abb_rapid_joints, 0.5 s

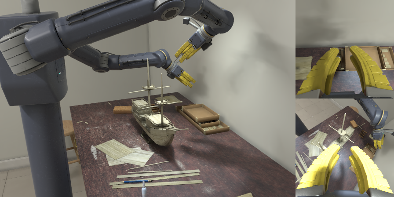R joints 109 2 -125 61 -30 88 -134, 591 130 407, -50 56 -66, 68 73 10, 28. L joints 35 54 -36 96 52 -69 -113, 713 488 182, 73 11 -68, 23 -97 9, 28. Camera 314 -1202 666, 8 95 -31, 99 -10 -4
T_ROB_R: MoveAbsJ [109.3,2.2,-125.0,61.4,-30.0,88.5,-134.2], vmax, fine, tool0;
T_ROB_R: g_MoveTo 27.9;
T_ROB_L: MoveAbsJ [35.1,54.2,-36.1,96.5,51.7,-69.2,-113.1], vmax, fine, tool0;
T_ROB_L: g_MoveTo 27.9;

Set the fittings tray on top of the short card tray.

Stop;
